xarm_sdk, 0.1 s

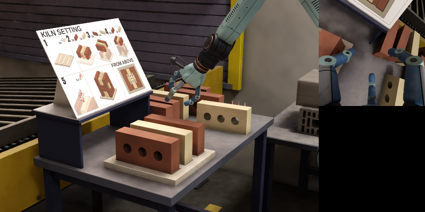R 543 148 171, 65 4 -76, 6 -100 0, 86, tips 0 -51 146, 44 26 147, -44 25 147. Base. Camera -407 1524 633, 57 -77 -29, -80 -60 0
arm.set_servo_cartesian([542.6, 148.3, 171.4, 179.9, -40.5, 3.5])
arm.set_gripper_position(514)
arm.move_thumb(0.0, -50.9, 146.4)
arm.move_index(44.0, 25.7, 146.5)
arm.move_middle(-44.3, 25.5, 146.6)
base.move(0.0, 0.0, 0.0)

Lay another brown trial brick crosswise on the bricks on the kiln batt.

arm.set_servo_cartesian([557.6, 102.7, 165.5, 179.5, -40.7, 3.7])
arm.move_thumb(0.0, -51.6, 146.5)
arm.move_index(44.1, 25.3, 146.2)
arm.move_middle(-44.6, 25.6, 146.6)
